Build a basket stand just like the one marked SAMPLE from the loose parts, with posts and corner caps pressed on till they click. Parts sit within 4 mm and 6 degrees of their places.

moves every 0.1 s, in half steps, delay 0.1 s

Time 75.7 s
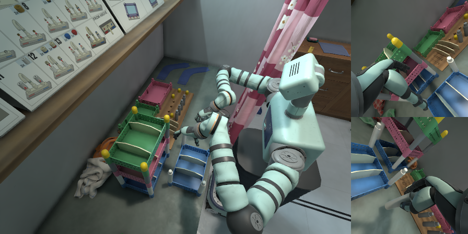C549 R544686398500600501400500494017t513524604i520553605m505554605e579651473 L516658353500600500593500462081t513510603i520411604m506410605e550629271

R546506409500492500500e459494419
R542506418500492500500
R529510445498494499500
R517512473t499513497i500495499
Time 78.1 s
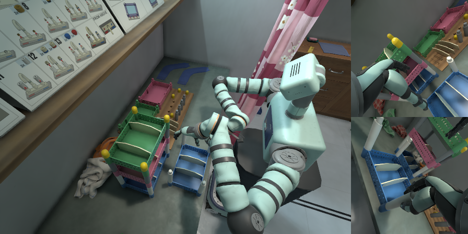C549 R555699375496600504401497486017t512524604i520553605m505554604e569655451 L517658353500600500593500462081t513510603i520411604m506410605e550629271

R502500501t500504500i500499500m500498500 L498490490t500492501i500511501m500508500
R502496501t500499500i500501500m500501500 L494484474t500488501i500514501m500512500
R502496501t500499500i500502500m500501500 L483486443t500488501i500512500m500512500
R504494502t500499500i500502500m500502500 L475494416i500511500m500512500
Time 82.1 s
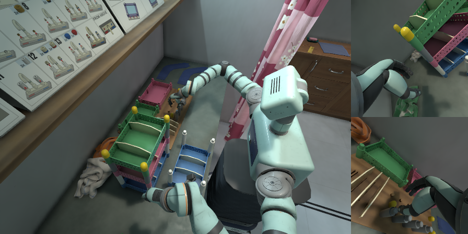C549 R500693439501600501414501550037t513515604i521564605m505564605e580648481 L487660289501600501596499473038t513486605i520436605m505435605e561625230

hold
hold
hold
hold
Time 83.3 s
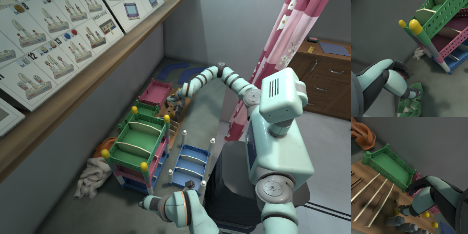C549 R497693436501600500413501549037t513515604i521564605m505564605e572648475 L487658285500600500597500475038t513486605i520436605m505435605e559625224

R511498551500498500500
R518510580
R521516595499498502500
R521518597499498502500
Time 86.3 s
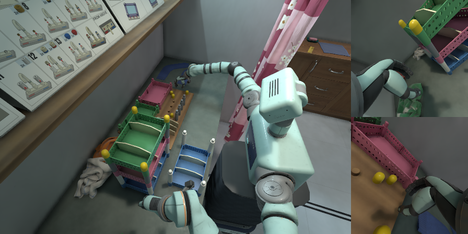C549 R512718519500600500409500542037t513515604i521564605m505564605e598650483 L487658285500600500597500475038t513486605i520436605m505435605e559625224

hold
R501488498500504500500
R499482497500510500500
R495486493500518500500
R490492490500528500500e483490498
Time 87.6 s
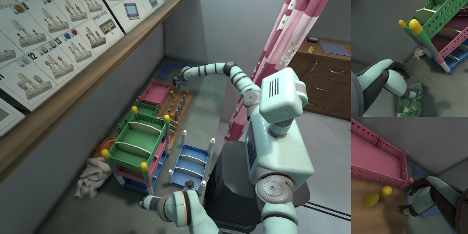C549 R506715516500600500444500583037t513515604i521564605m505564605e590650481 L487658285500600500597500475038t513486605i520436605m505435605e559625224

R487496491500534500500
R490496490500534500500
R490496490500534500500
R487496491500536500500
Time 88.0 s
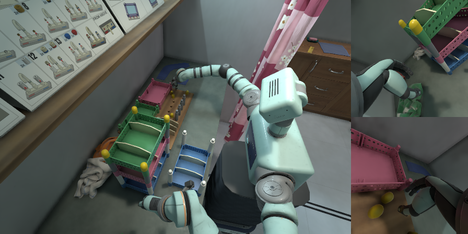C549 R503715514500600500468500595037t513515604i521564605m505564605e583653479 L487658285500600500597500475038t513486605i520436605m505435605e559625224

R487496491501536498500
R487496491501534498500
R487496491502534501500
R488498489502534501500
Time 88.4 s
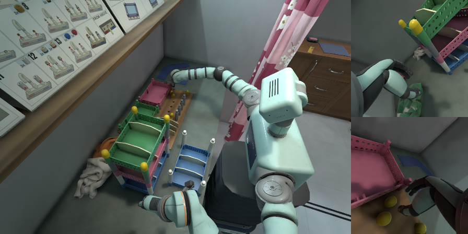C549 R500715512500600499495501600037t513515604i521564605m505564605e574656476 L487658285500600500597500475038t513486605i520436605m505435605e559625224

R490498490500532500500
R490498493500528500500
R494500494501520498500
R497504496501512498500
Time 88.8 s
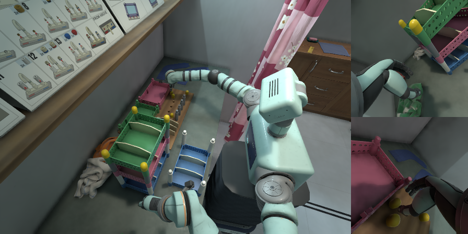C549 R497715510500600500520501598037t513515604i521564605m505564605e565658470 L487658285500600500597500475038t513486605i520436605m505435605e559625224

R501506498502506501500
R503504499
hold
hold
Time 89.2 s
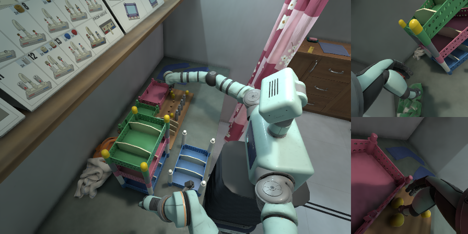C549 R496717510500600500526500597037t513515604i521564605m505564605e562659468 L487658285500600500597500475038t513486605i520436605m505435605e559625224

hold
R503508499
R503518499
R502530501
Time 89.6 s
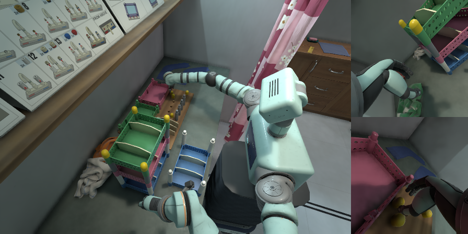C549 R496719510500600500525500597037t513515604i521564605m505564605e562660468 L487658285500600500597500475038t513486605i520436605m505435605e559625224

R502538501t500503500i499497500m500498500
R503532499t500505500i499495500m500496500
R503520499m500496500
R504508497t500504500i500495500m500496500
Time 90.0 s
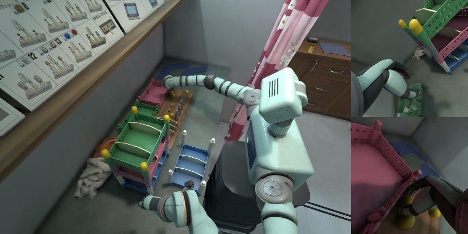C549 R496726510500600500525500597031t513518604i520561605m505562605e560664465 L487658285500600500597500475038t513486605i520436605m505435605e559625224

R504500497t500504500i500495500m500496500
Rm500496500
Rt500504500i500495500m500496500
Rt500504500i500495500m500496500
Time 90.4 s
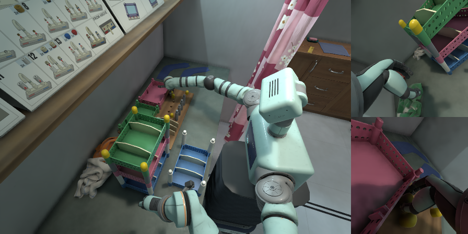C549 R496727510500600500525500597022t513521604i520556605m505557605e560665465 L487658285500600500597500475038t513486605i520436605m505435605e559625224

Rt500499500i500495500m500501500
R503494499t500503499i500499499m500499499
R503480499t500509498i499498499m500497499
R502460496500498500500t501513497i499497499m500495499
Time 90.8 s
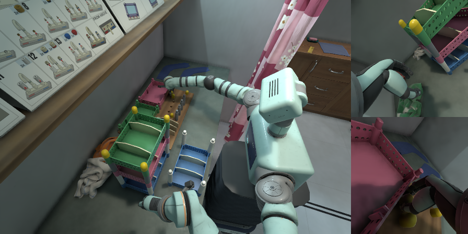C549 R496727510500600500525500597021t513521605i520553605m505556605e560665465 L487658285500600500597500475038t513486605i520436605m505435605e559625224

R496436486500492500500t501509498i499497499m500497499
R491420475500482500500i500495499m500495499e516456520
R485436460498472499500t501508498
R480464448498466499500t500510497i499494498m500494498
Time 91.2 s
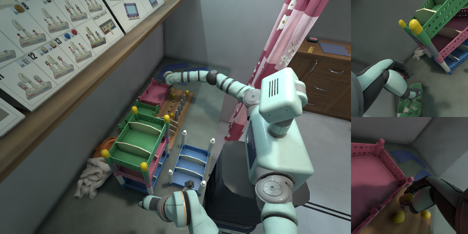C549 R494713507500600501516499599019t513523604i520554605m505556605e564658469 L487658285500600500597500475038t513486605i520436605m505435605e559625224

R476482447500464500500t500511497i499494498
R476488447499464502500t500512497
R478488447497464501500t501512497
R478488447498464499500
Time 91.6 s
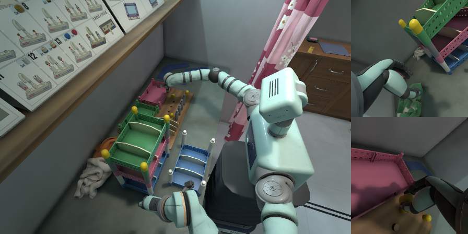C549 R488710495500600500488499599018t513523604i520553605m506556605e566655471 L486659285500600500597500475038t513486605i520436605m505435605e559625224

R476488447500464500500
R476488447499464502500
R477490445497464501500
R478490447500464500500
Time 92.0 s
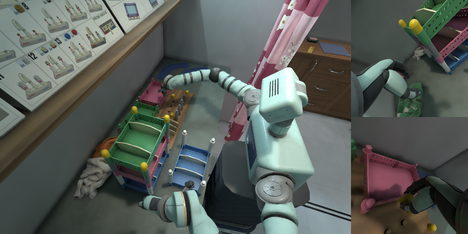C549 R483708483500600500461500592018t513523604i520553605m506556605e567655472 L487658285500600500597500475038t513486605i520436605m505435605e559625224

R478488447500464500500
R478488447499464502500
R478488447499464502500
R478490447500464500500
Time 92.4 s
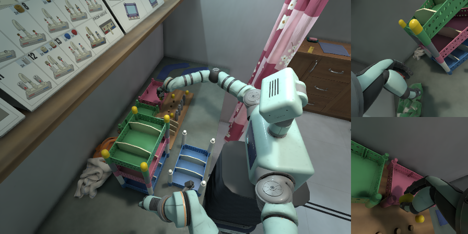C549 R478706471500600500437499578018t513523604i520553605m506556605e566655471 L487658285500600500597500475038t513486605i520436605m505435605e559625224

R477490449498466499500
R479492455497468501500
R487500470499478502500
R495508484499488502500
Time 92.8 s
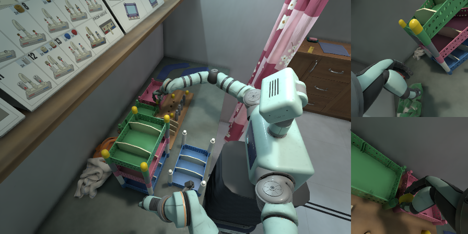C549 R472705461500600500420500560018t513523604i520553605m506556605e564656469 L487659285500600500597500475038t513486605i520436605m505435605e559625224

R501510494
R503506499
hold
hold
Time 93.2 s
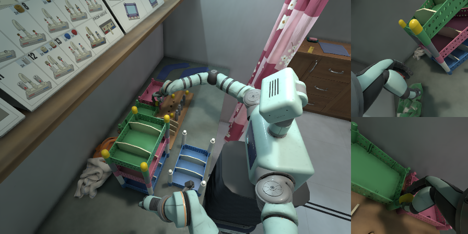C549 R472707459499600499418500557018t513523604i520553605m506556605e563657469 L487658285500600500597500475038t513486605i520436605m505435605e559625224

R503498499
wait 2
R502496501
R502498501501500498500t502517495i499492498m499491497
R500504500505500496500t503518494m499491496
R500510500506500497500t503519494i498491497m499490496e487500491
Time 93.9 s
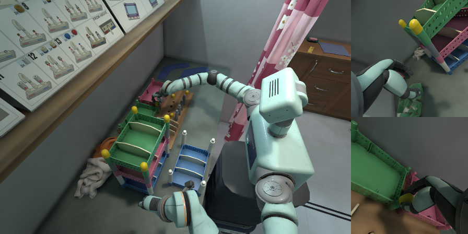C549 R472708459500600500418500557018t513523604i520553605m505555605e563657469 L487658285500600500597500475038t513486605i520436605m505435605e559625224

R500514500505500496500
R502520501
R502524501
R504524502502500501500
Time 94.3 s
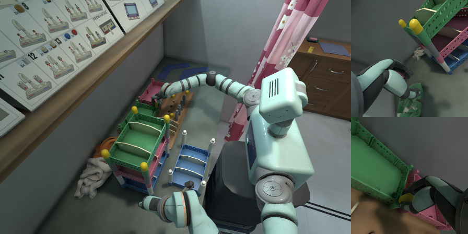C549 R471712460503600503418501557017t515524604i519553605m504554605e561658467 L487659285500600500597500475038t513486605i520436605m505435605e559625224

R503522499t500519494
R503514499500500500500
hold
R502510501
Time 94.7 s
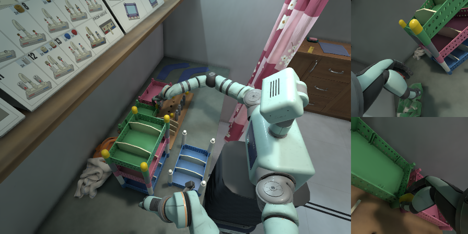C549 R472715460503600504418500557017t515524604i519553605m504554604e561660467 L487658285500600500597500475038t513486605i520436605m505435605e559625224

hold
Rt499519494
R504506502t499510498i500496499m500496499
R504500502t501500500i500499500m500499500
R502498501t500499500i500501500m500501500
R503498499t500499500i500502500m500502500
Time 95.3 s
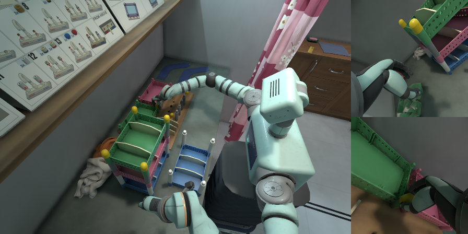C549 R471715460503600504418500557018t514523605i520553605m504555605e561660467 L487659285500600500597500475038t513486605i520436605m505435605e559625224

R504488500t500499500i500502500m500502500
R504472500t500498500i500503500m500503500
R513462509t499493499i500508500m500507500
R531460528
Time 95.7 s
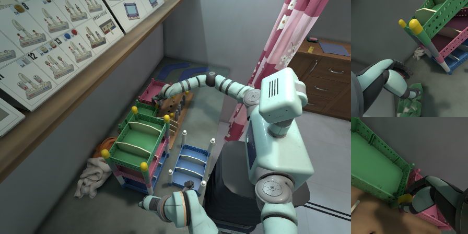C549 R472713460503600504418501557023t515520605i520556605m504557605e561659467 L487658285500600500597500475038t513486605i520436605m505435605e559625224

R551472548497498501500t499495500i500506500m501505501
R568492564497496501500
R578506571
R579508572498498499500t499500500
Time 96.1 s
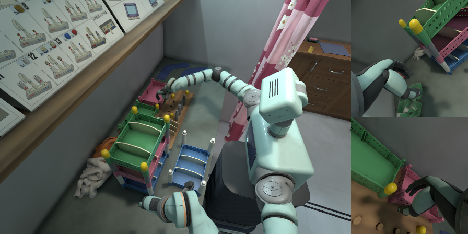C549 R482708469502600503417500556036t514514604i520563605m505563605e572654475 L487658285500600500597500475038t513486605i520436605m505435605e559625224

R578510571497496501500
R578510571
R578508571498496499500
R577508573498496499500
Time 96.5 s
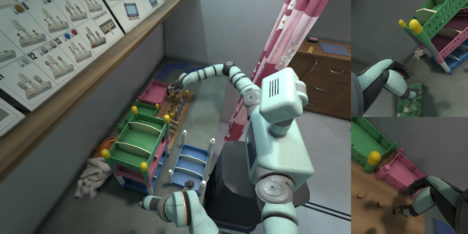C549 R499711485501600502416500554037t513514604i520564605m505564606e590648482 L487658285500600500597500475038t513486605i520436605m505435605e559625224

R577510573499498502500
R578510571499498502500
R577508568497496501500
R572508566
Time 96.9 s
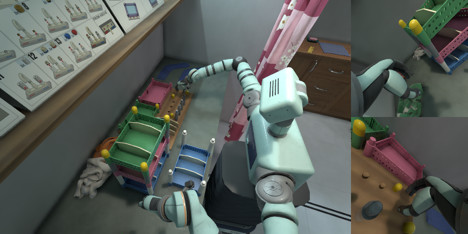C549 R516713501501600501414500552037t513514604i520564605m505564606e604640483 L487658285500600500597500475038t513486605i520436605m505435605e559625224

R557508551500498500500
R538508531
R520508518
R508506506
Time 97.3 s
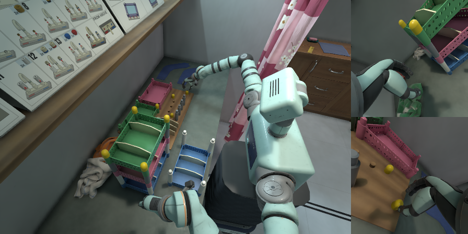C549 R528716513500600500413500550037t513514604i520564605m505564606e609635482 L487658285500600500597500475038t513486605i520436605m505435605e559625224

R503504499
hold
hold
hold
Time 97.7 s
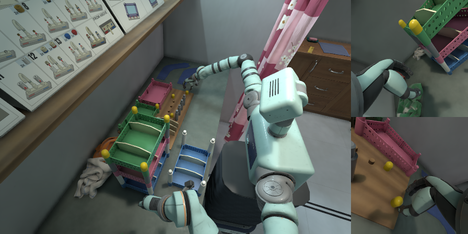C549 R529717514501600500413500550037t513514604i520564605m505564606e609635482 L487658285500600500597500475038t513486605i520436605m505435605e559625224

R500506496499500502500
R498518495
R497530496
R499538497t500503500i500498500m500497500
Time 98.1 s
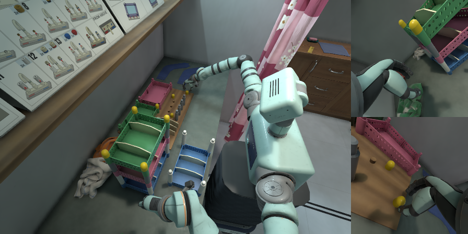C549 R528721513500600500413500550037t513514604i520564605m505564606e609637483 L487658285500600500597500475038t513486605i520436605m505435605e559625224

R501532498t500505500i500496500m500494500
R503520499i500496500
R503508499t500504500i500496500m500494500
Rt500504500i500496500m500494500
